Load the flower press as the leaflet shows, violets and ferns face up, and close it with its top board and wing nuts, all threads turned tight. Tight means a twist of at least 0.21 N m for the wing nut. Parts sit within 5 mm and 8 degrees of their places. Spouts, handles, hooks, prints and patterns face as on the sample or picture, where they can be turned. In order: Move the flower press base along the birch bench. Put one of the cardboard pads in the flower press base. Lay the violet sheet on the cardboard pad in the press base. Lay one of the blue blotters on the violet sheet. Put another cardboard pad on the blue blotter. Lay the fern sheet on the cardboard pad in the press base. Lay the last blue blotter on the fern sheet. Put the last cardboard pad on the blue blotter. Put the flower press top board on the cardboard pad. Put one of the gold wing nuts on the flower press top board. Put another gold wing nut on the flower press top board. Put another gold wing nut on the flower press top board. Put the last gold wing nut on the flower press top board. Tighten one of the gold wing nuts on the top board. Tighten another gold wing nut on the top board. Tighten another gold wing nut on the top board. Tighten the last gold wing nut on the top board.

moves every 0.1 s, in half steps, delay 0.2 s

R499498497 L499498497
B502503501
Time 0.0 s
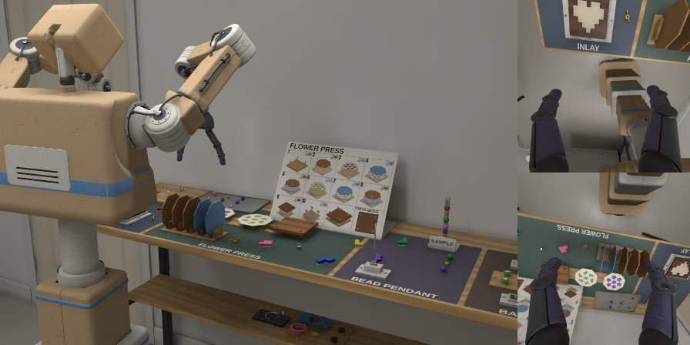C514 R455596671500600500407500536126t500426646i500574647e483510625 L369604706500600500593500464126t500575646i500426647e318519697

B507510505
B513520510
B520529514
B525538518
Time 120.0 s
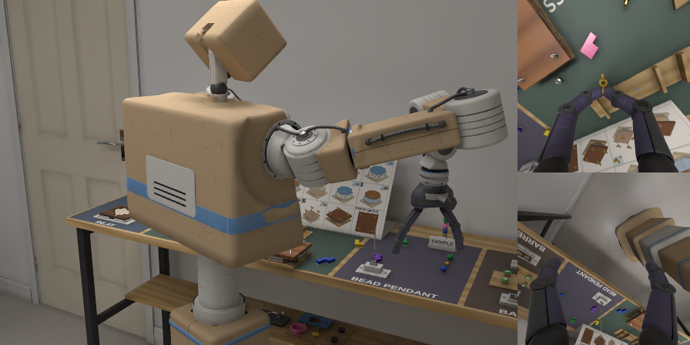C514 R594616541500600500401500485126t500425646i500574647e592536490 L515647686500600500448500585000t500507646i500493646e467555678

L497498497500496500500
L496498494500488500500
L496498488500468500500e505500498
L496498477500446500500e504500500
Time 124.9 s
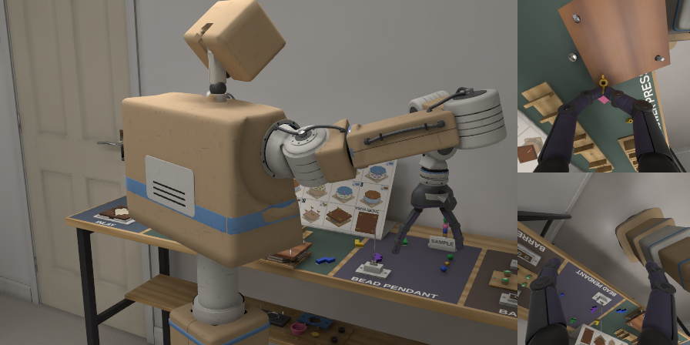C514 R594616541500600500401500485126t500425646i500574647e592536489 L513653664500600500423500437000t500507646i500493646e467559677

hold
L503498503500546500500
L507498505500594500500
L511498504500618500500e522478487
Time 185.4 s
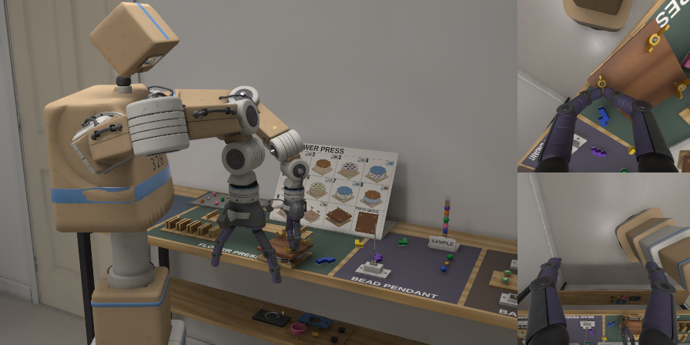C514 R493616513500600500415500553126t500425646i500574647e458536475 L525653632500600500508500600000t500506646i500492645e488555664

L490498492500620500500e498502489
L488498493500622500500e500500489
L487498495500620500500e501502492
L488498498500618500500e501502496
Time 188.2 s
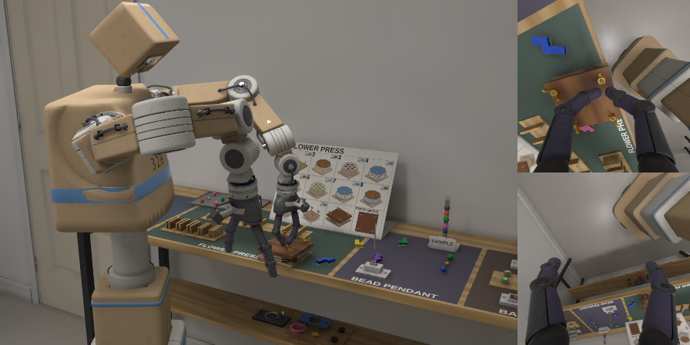C514 R496616532510598514449493586126t500425646i500574647e462536478 L520647635500600500427500431009t500513646i500487646e488545668

R516498626546590503500e538512530 L496484526500416500500
R514498630551590507500e544516541 L495492530500396500500
R514498630555588513500 L493498534500386500500
R517498629557584518500 L493498536500382500500
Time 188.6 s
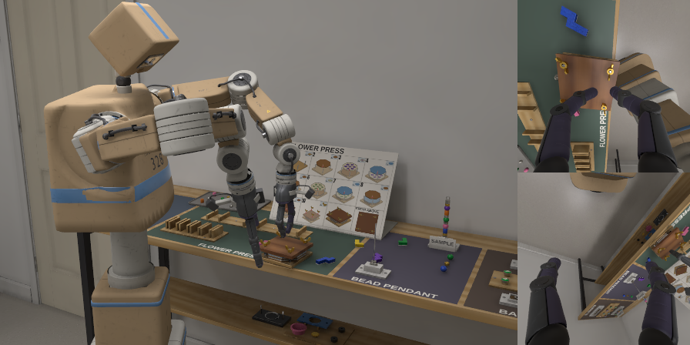C514 R500616559524591533510463593126t500425646i500574647e470538485 L519643639500600500476500403018t500517646i500483647e488545676

R517498629560580521500 L493498536500382500500
R517500629563578524500 L493498534500382500500
R515500628567574528500 L494498532500384500500
R516502626567570532500e539574566 L494498532500384500500
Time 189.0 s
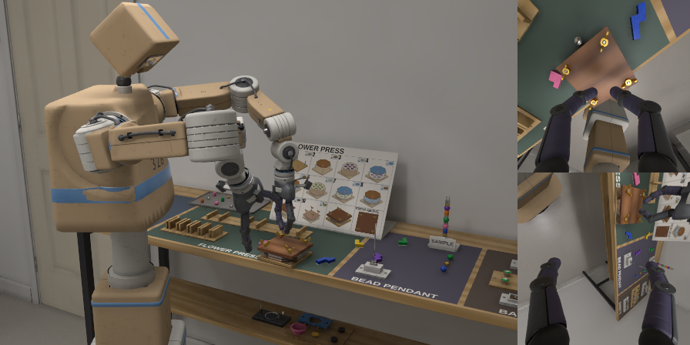C514 R504616589538576553567438541126t500425646i500574647e481546498 L518643647501600500566499425018t500517646i500483647e488549685

R516518626570564535500e526602561 L493498534499382502500e493506523
R515538628575560539500e508640557 L493498534499380502500e495498519
R515566622574554541500e484672554 L494498532502384501500e497496520
R516588613570548540500e459678561 L495496530502386501500e495502519
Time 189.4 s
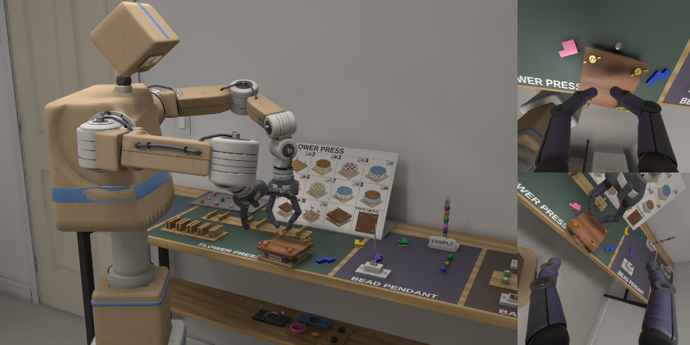C514 R508622617547557568587457476126t500425646i500574647e487567512 L517643654500600500600500500018t500517646i500483647e486551691

R515602594562540534500e444660568 L495496530500384500500e495500519
R513606573551530528500e439626569 L493500529500388500500e494506521
R506598545533518515500e446586556 L493506525500406500500e495516518
R500590522519508507500e456560543 L495516519500426500500e498524512
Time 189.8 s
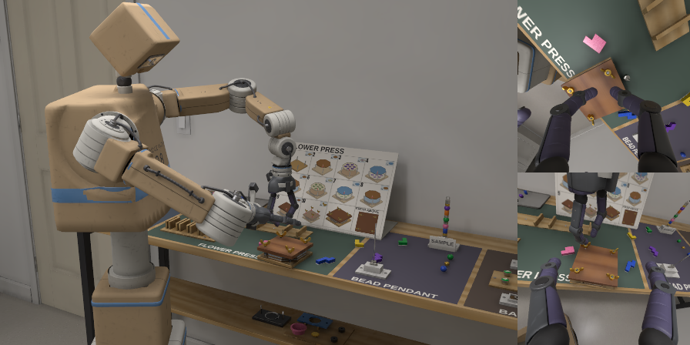C514 R511639634552542574583493445126t500425646i500574647e478598526 L517643660501600500575500566018t500517646i500483647e485551697

R498560506 L498520512500454500500
R498534499 L498522506500476500500
R499512497 L497512501
L496504499502498501500
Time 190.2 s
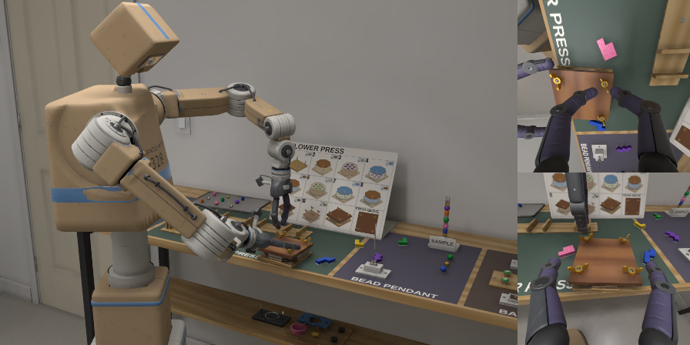C514 R512653638554538575581500442126t500425646i500574647e471606532 L517648663500600500545500589018t500517646i500483647e484555699

hold
L497496497500500500500
hold
hold
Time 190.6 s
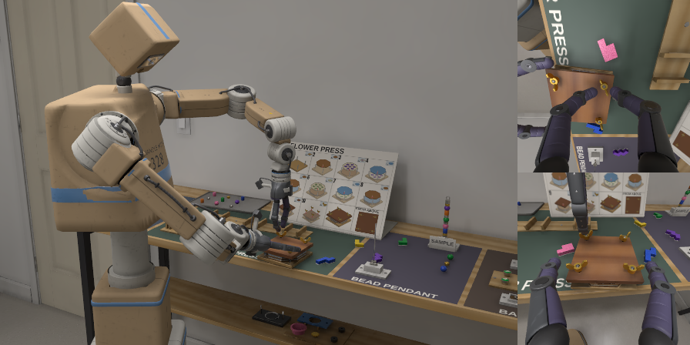C514 R512654638554538575581500442126t500425646i500574647e471607532 L517649663500600500544500590018t500517646i500483647e484556699

R499498497 L497496497
R500498496 L498496495
hold
hold
hold
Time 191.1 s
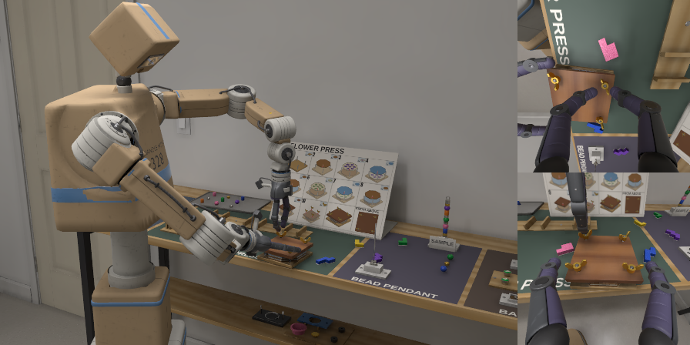C514 R512654637554538575581500442126t500425646i500574647e471607531 L517648663500600500544500590018t500517646i500483647e484556698

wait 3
R501506498
R503516499500498500500
R501526498
R499530497
R496534499
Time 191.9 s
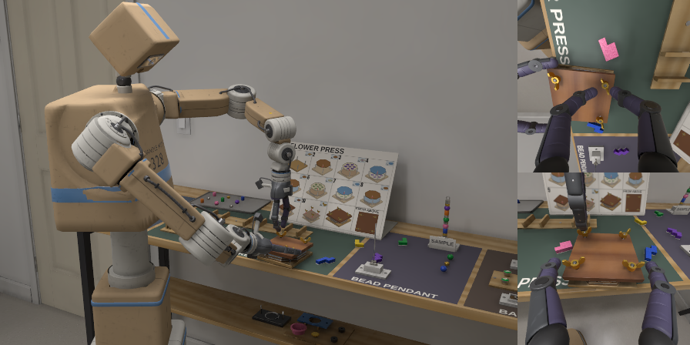C514 R513658637553538576582500443126t500425646i500574647e470608533 L517648663500600500544500590018t500517646i500483647e484556698

R496534499
R498528499e491508518
R499520497e494504515
R499510497e496502509
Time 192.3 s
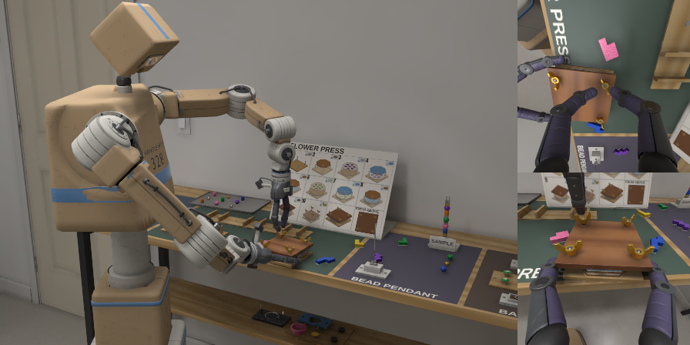C514 R512665637553538576582500443126t500425646i500574647e467611536 L517648663500600500544500590018t500517646i500483647e484556698

Re499502504
hold
hold
Rt500505500i500495500
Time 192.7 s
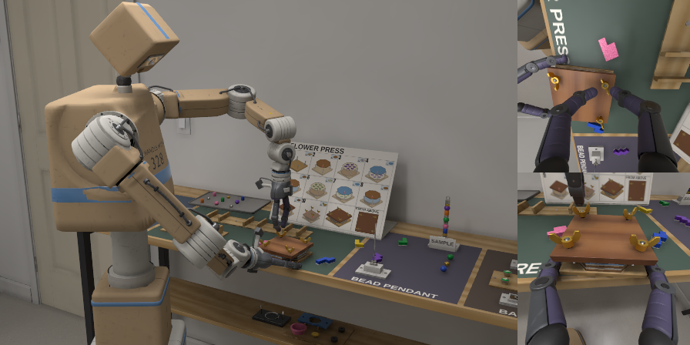C514 R512666637553538576582500443126t500426646i500574647e466611537 L517648663500600500544500590018t500517646i500483647e484556698

hold
Rt500505500i500496500
Rt500502500i500496500
Rt500505502i500492502
Rt500518504i500472504
Rt500532504i500453502
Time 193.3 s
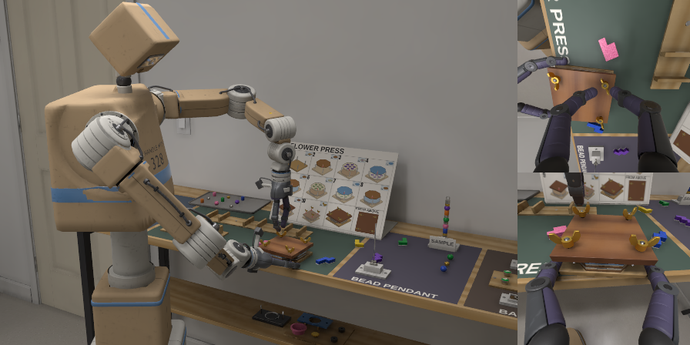C514 R513666637553538576582500443121t500430646i500568647e466611537 L517648663500600500544500590018t500517646i500483647e484556698

Rt500535503i500447500
Rt500535502i500447498
Rt500534502i500448499
Rt500532503i500450500
Rt500530503i500453501
Rt500527503i500456501
Rt500525503i500459502
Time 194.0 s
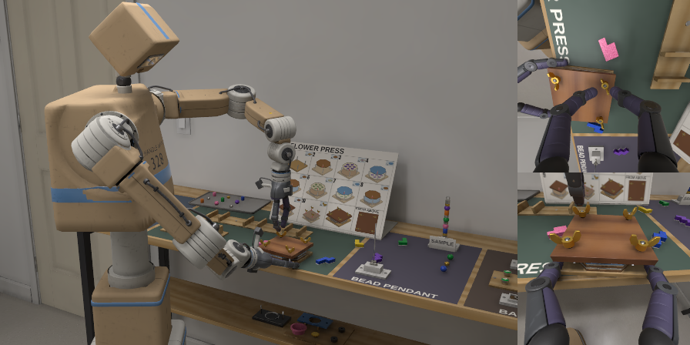C514 R513666637553538576582500443117t500432646i500567647e466611536 L517648663500600500544500590018t500517646i500483647e484556698

Rt500524503i500461502
Rt500523503i500462502
Ri500463502
Rt500522503i500464502
Ri500465503
hold
Rt500521503i500466503
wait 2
L500506500500504500500t500498499i500504499
L502516501500508500500t500494498i500510497
L500520500t500497500i500504499
L498514499500510500500t500494498i500508497
L496506499500550500500t500502501i500496502
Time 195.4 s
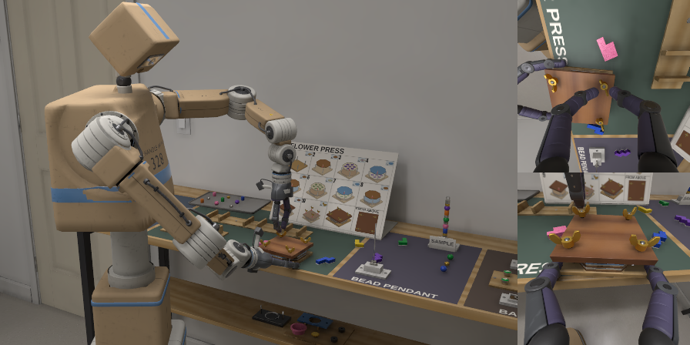C514 R513666637553538576582500443117t500432646i500567647e466611536 L517651663500600500547500588007t500513645i500489645e485557698

L497500497501594498500t500503501i500495502
L497496497501618498500
L496496499500622500500e505474487
L499496497500622500500
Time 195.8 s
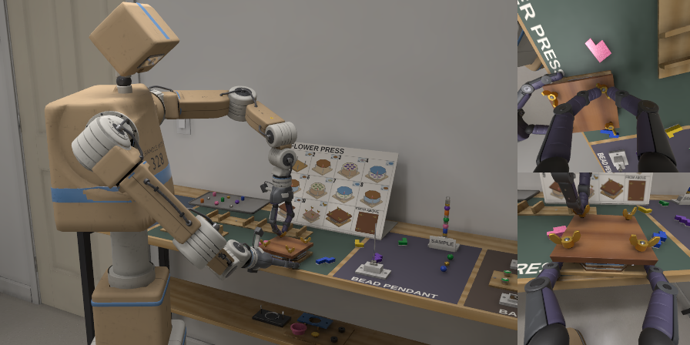C514 R513666637553538576582500443117t500432646i500567647e466611536 L517653663500600500587500549013t500515646i500486646e485556697

L499498497500626500500i500499500
L497498497500626500500
L496496499498626499500e501490492
L498496499498624499500t500500501e500502500
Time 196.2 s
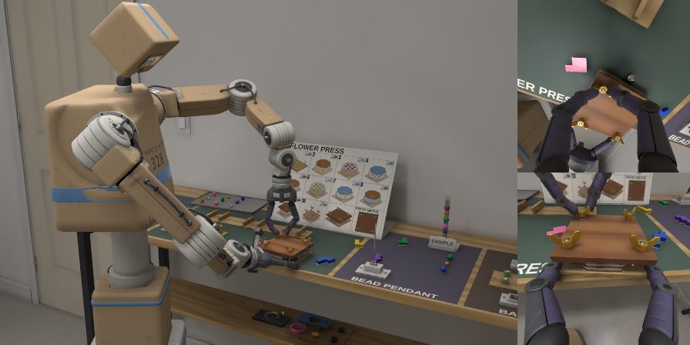C514 R513666637553538576582500443117t500432646i500567647e466611536 L517653663500600500596500473015t500516646i500484647e486551694

L498498499500624500500
L498498499501624498500i500501500e501502496
L498496499501608498500e500508504
L498494499500524500500t500500499
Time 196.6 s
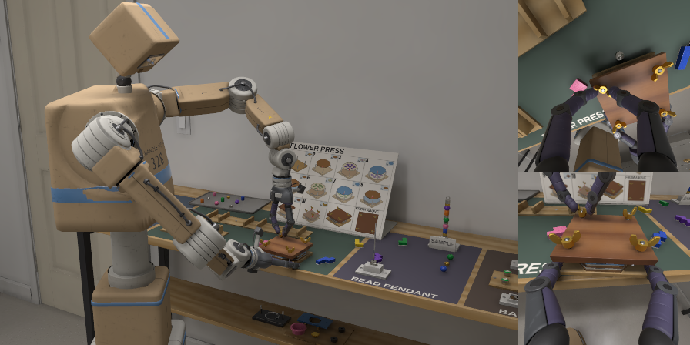C514 R513666637553538576582500443118t500432646i500567647e466611537 L517653663500600500528500404015t500516647i500484647e486550694

L498492499500436500500
L497488497500388500500i500501500
L496486499500376500500
L498484499500376500500e500510506
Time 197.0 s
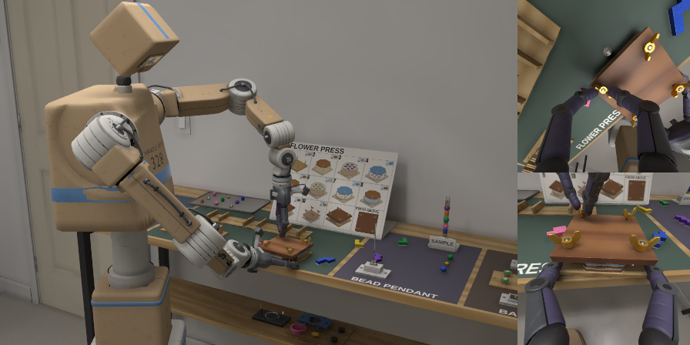C514 R513666637553538576582500443117t500432646i500567647e466611537 L517652663500600500539500408015t500516646i500485647e485553696

L498484499500376500500
L497486497500378500500
L496490499502378501500e501510496
L496494499502378501500e503502493
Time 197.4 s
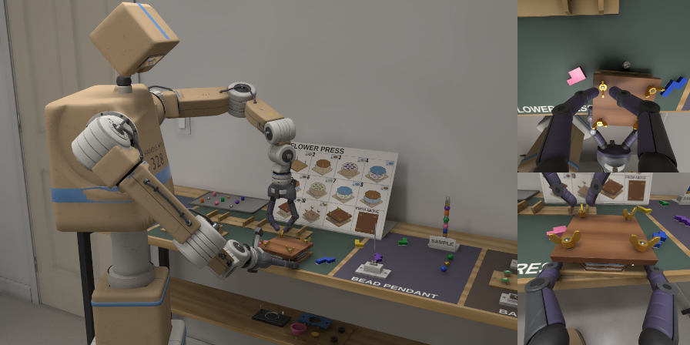C514 R513666637553538576582500443117t500432646i500567647e466611536 L517649663501600500599499484014t500516646i500485647e484556699

L497494497500378500500e504502495
L497496497500378500500e504504495
L498496499500376500500e502498494
L496500499500376500500
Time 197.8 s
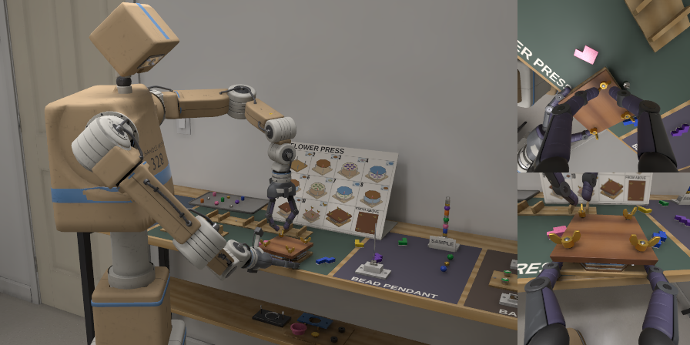C514 R513666637553538576582500443118t500432646i500567647e466611536 L517648663500600500575500566014t500516646i500485647e484556698

L498500499500378500500e504506495
L498506499500376500500e503504493
L499512497500378500500
L496516499500378500500e499522497
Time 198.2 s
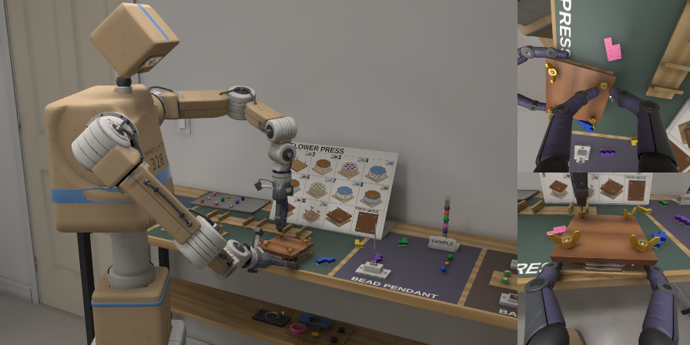C514 R513666637553538576582500443117t500432646i500567647e466611536 L517649663500600500496500600014t500516646i500485647e485556698

L496514500500394500500e499510497
L496506499500476500500e504492491
L497500497500566500500
L499496497500614500500
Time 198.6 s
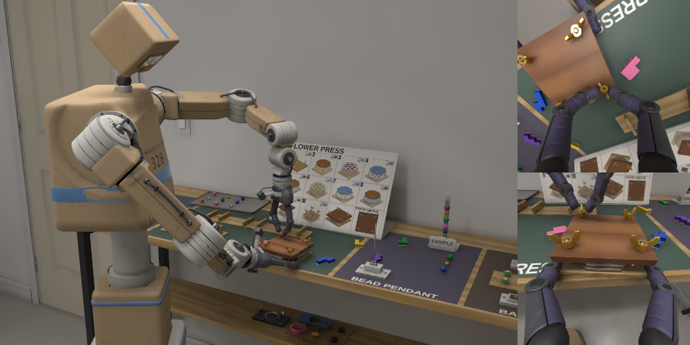C514 R513666637553538576582500443118t500432646i500567647e466611536 L517653663499600500439499579014t500516646i500485647e485558697

L498496499498622499500
L496496499498622499500
L498496499501622498500
L499496497501622498500t500499500
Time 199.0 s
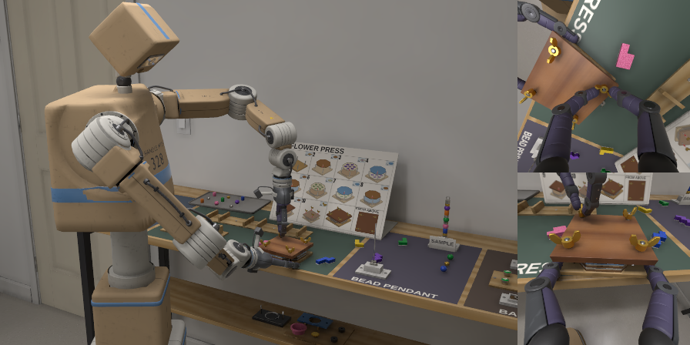C514 R513666637553538576582500443117t500433646i500567647e466611536 L517653663500600500508500600015t500516646i500485647e485555696

L497496497500622500500
L497498497500624500500
L498498499500624500500e503490493
L498496499500622500500i500500499e501500496
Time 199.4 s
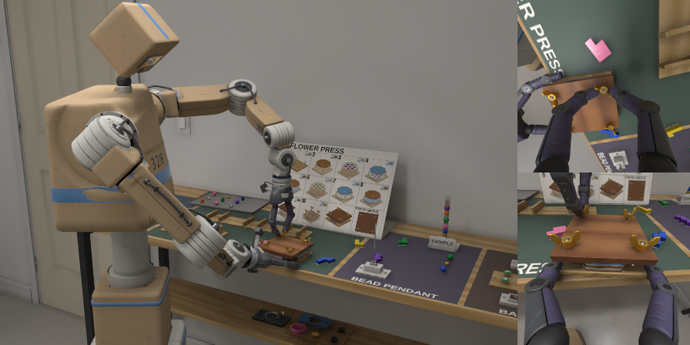C514 R513666637553538576582500443117t500433646i500567647e466611536 L517653663500600500588500547015t500516646i500485647e485551694

L496498499500622500500e501502496
L496498499501624498500t500499500i500501499e501504498
L498496499501620498500e501504498
L498496499500622500500
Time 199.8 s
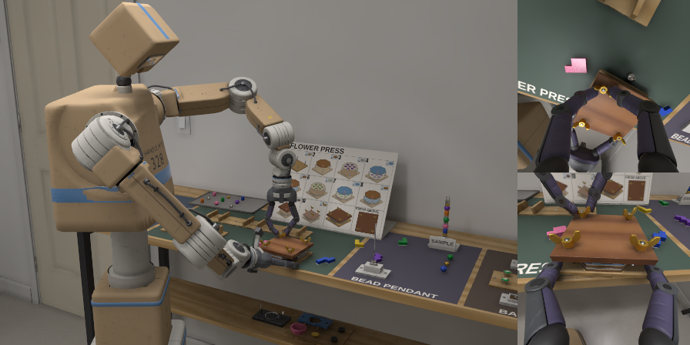C514 R513666637553538576582500443117t500433646i500567647e466611536 L517653663500600500596500472015t500516646i500484646e485550694

L496496499500622500500t500499500e501506498
L496498499500622500500i500502500
L498498499500604500500e501508496
L498494499500524500500
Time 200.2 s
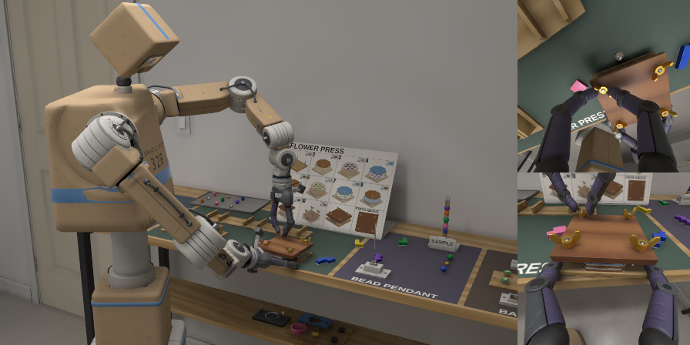C514 R513666637553538576582500443118t500432646i500567647e466611536 L517653663500600500538500408015t500516646i500484646e485550694

L498492499500436500500
L498488499500388500500
L497486497500378500500
L496484499500378500500t500501500i500499500e498508506
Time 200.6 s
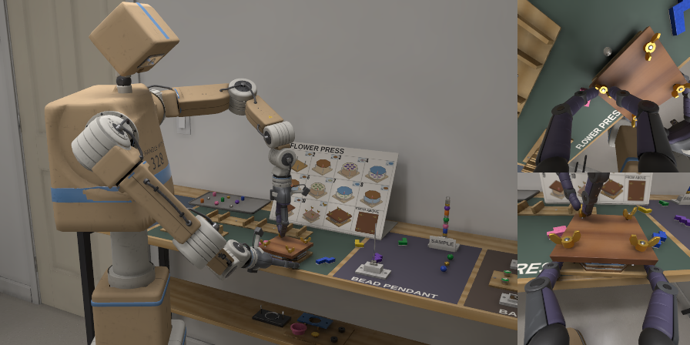C514 R513666637553538576582500443117t500432646i500567647e466611537 L517652663500600500540500408013t500515646i500485647e485553696

L496484499500376500500e499504504
L496486499502378501500
L496492499502378501500
L499492497500378500500e500510500
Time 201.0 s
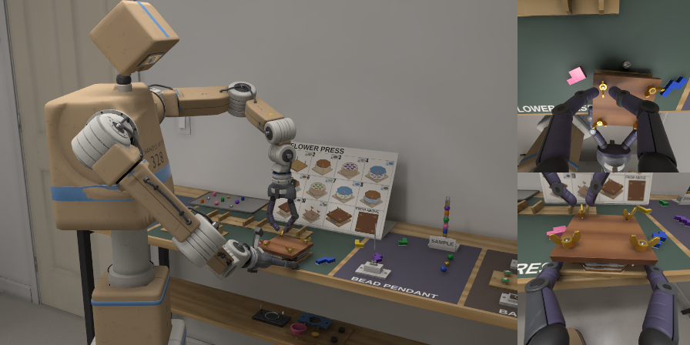C514 R513666637553538576582500443118t500432646i500567647e466611537 L517649663500600500596500473015t500516646i500485647e484555698

L498496499500380500500e504500495
L496496499500376500500e504498495
L497496497500378500500e504504495
L496498499500378500500e501502496
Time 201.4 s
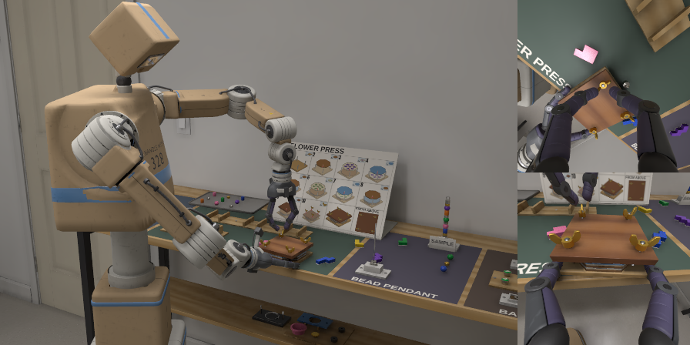C514 R513666637553538576582500443117t500432646i500567647e466611537 L517649663500600500574500567015t500516646i500484647e484556698

L498500499500378500500e502500494
L498506499500376500500e505508493
L499512497500380500500
L497516497500376500500e500524496
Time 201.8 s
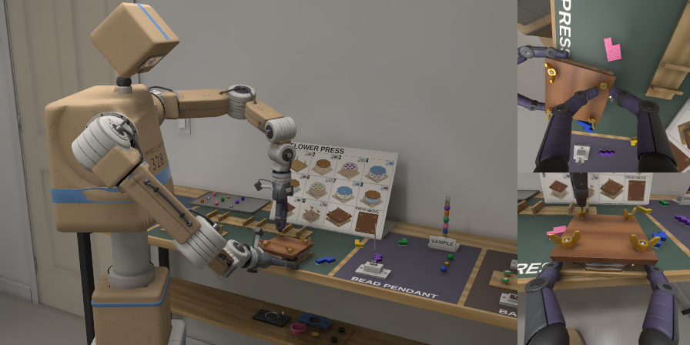C514 R513666637553538576582500443118t500432646i500567647e466611536 L517650663500600500497500600015t500516646i500484647e484556698

L496514499500384500500e502516494
L496508499500424500500e502506494
L498500499500470500500
hold
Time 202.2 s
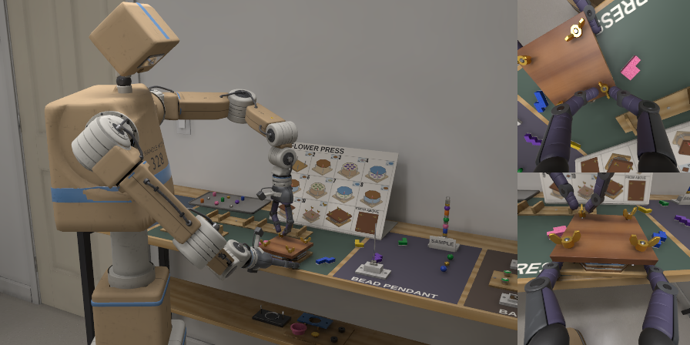C514 R513666637553538576582500443118t500432646i500567647e466611536 L517653663500600500429500570015t500516646i500484647e484560698

hold
L496496499500550500500
L496498499500598500500
L496498499500618500500
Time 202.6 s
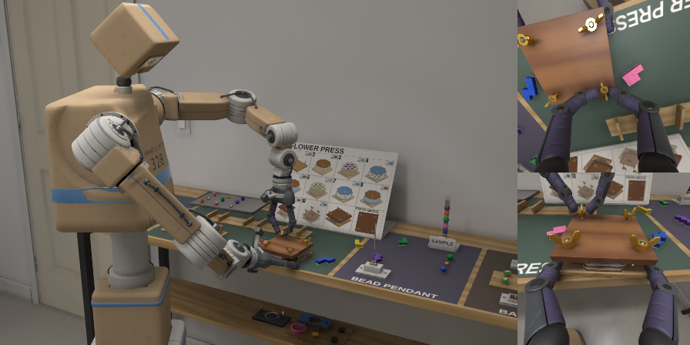C514 R513666637553538576582500443118t500432646i500567647e466611536 L517653663500600500437500577015t500516646i500484647e485559698

L496496499500622500500e507476488
L499496497500620500500
L499496497500622500500
L498496499500622500500t500499499i500501500
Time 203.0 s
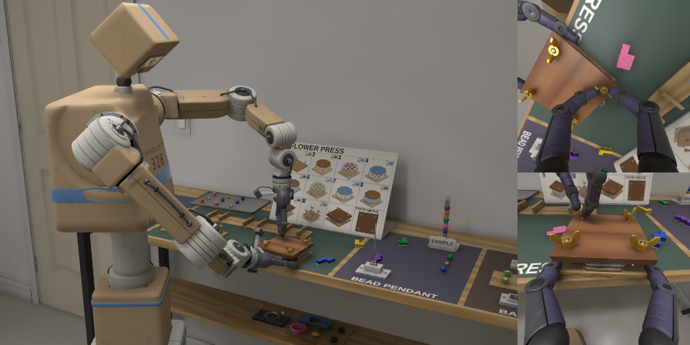C514 R513666637553538576582500443117t500432646i500567647e466611536 L517653663500600500517500599016t500517646i500484647e485555696

L498496499498622499500
L498498499498620499500
L497498497501620498500t500499500e502494488
L497496497501620498500e501500496
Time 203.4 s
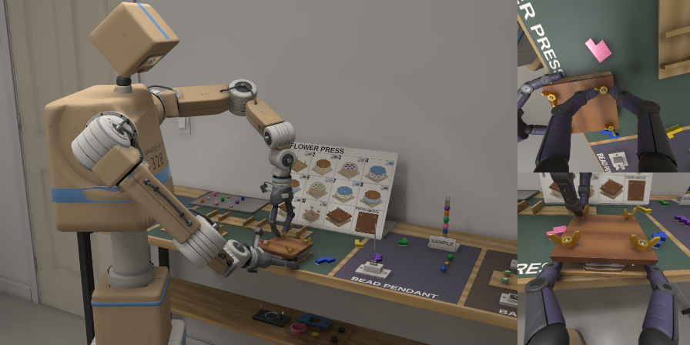C514 R513666637553538576582500443117t500432646i500567647e466611536 L517653663500600500581500558016t500516646i500484647e485551694

L496496499500620500500t500498500e501506498
L498496499500622500500
L498498499500624500500i500502499e502498494
L496496499500620500500e501506503
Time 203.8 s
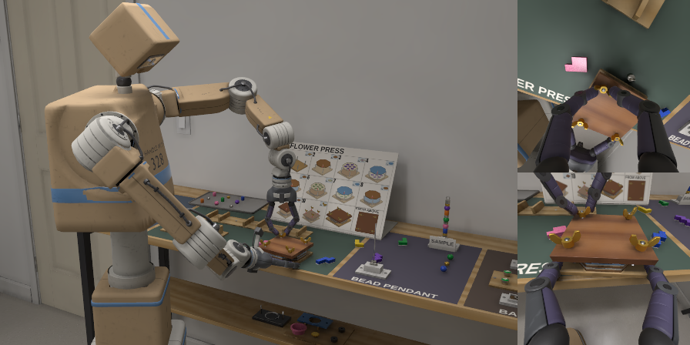C514 R513666637553538576582500443118t500432646i500567647e466611536 L517653663500600500597500474015t500516646i500484647e486550694

L496498499500620500500
L498498499501620498500e501502496
L498496499499606497500e499504502
L498494499500522500500e500516506
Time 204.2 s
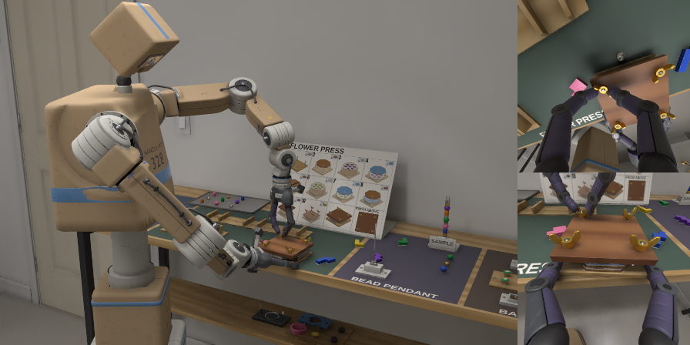C514 R513666637553538576582500443118t500432646i500567647e466611537 L517653663500600500542500409014t500516646i500485646e486550694

L498492499500436500500
L498488499500388500500
L496484499500376500500t500501500
L496484499500376500500i500499500e496510505
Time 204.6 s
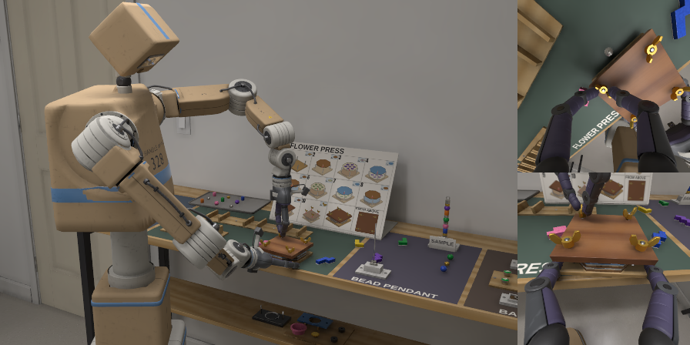C514 R513666637553538576582500443118t500432646i500567647e466611536 L517652663500600500553500415012t500515646i500486646e485553697

L497484497500376500500e499508502
L499486497500378500500e502512501
L498490499500378500500e500508500
L496494499499378502500e503506497
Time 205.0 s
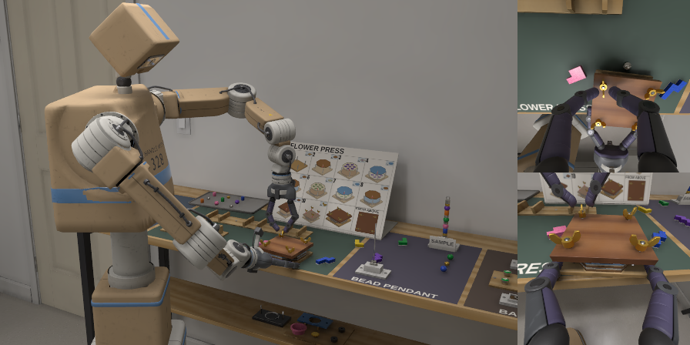C514 R513666637553538576582500443117t500432646i500567647e466611536 L517649663501600500597499478014t500516646i500485646e484556698

L496496499499378502500e504500495
L496496499502378501500
L497498497502380501500e504502491
L497498497500376500500e505500493
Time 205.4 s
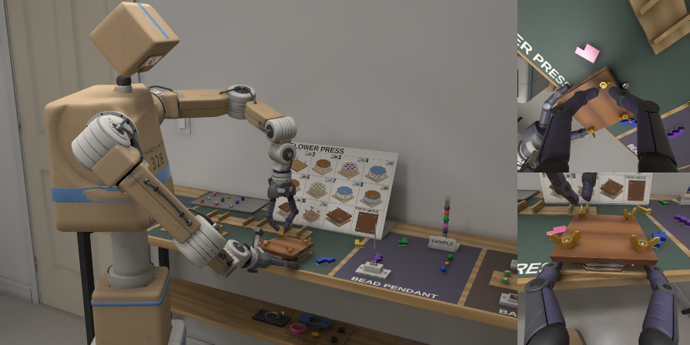C514 R513666637553538576582500443118t500432646i500567647e466611536 L517649663500600500579500561014t500516646i500485646e484556698

L498500499500378500500e502498494
L497506501500376500500
L498512499500376500500e502512494
L496514499500376500500e502514494
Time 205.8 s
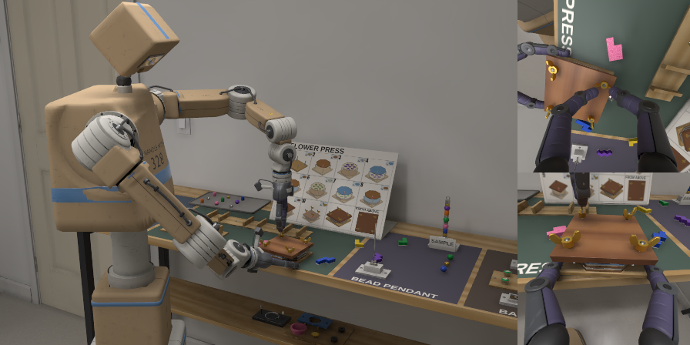C514 R513666637553538576582500443118t500432646i500567647e466611536 L517650663500600500492500600014t500516646i500485646e484557698

L498512499500394500500
L496508499500478500500
L496502499500566500500
L497496497501614498500
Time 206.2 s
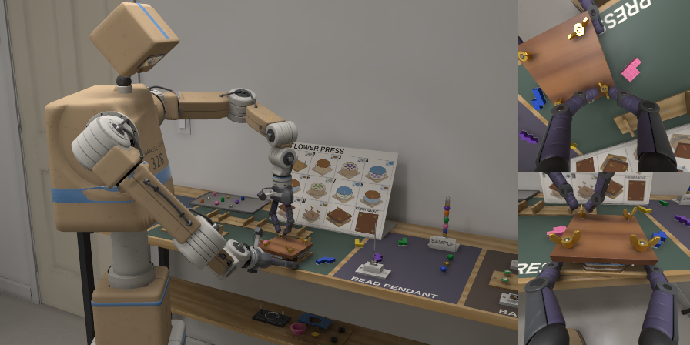C514 R513666637553538576582500443118t500432646i500567647e466611536 L517653663499600500436500577014t500516646i500485646e484560698

L498496499501624498500
L498496499500622500500
L499496497500622500500
L499498497500624500500i500501501
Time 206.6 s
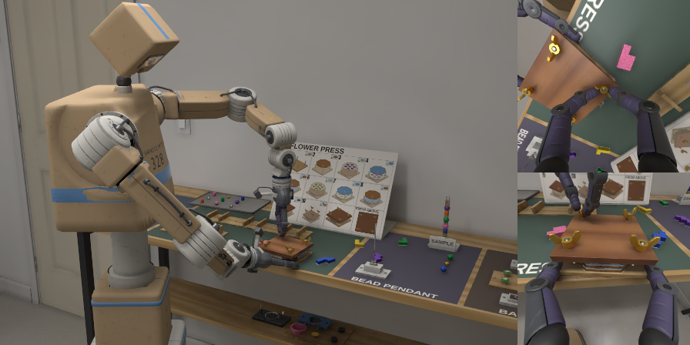C514 R513666637553538576582500443118t500432646i500567647e466611536 L517653663500600500514500599015t500516646i500484646e485556697

L496498499500624500500e504476484
L496496499500624500500
L497496497500622500500
L498498499500624500500t500499500e502496494
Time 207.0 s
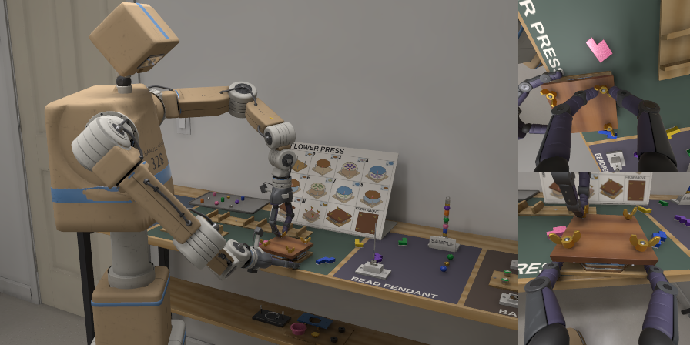C514 R513666637553538576582500442118t500432646i500567647e466611536 L517653663500600500586500552015t500516646i500484647e485552695

L498496499500622500500i500501499e501504503
L498498499500622500500i500501499
L498498499500622500500e502498494
L496496499499624497500e499504502
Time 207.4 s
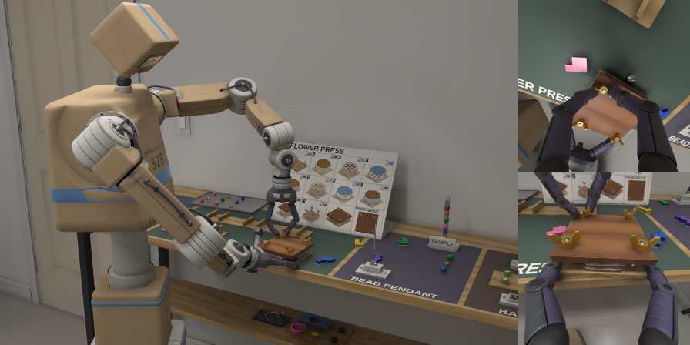C514 R513666637553538576582500443118t500432646i500567647e466611536 L517653663500600500597500476015t500516646i500484647e486550694

L496498499498622499500e500508500
L498498499500622500500
L498496499500608500500t500499499e501506496
L496494499501522498500
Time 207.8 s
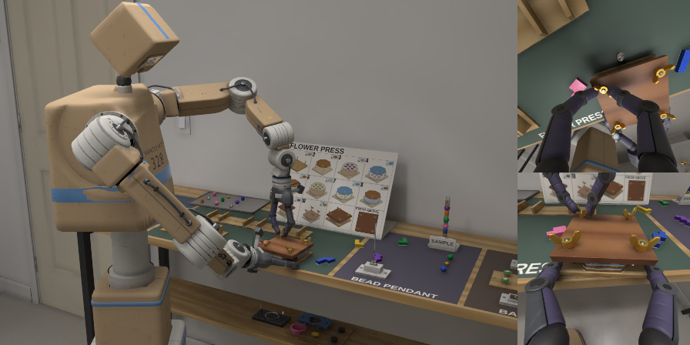C514 R513666637553538576582500443118t500432646i500567647e466611536 L517653663500600500542500409015t500516646i500484647e486550694

L498492499501434498500i500502499
L498488499500386500500
L499484497500378500500i500501500
L496484499500376500500t500501501i500499501e500510506
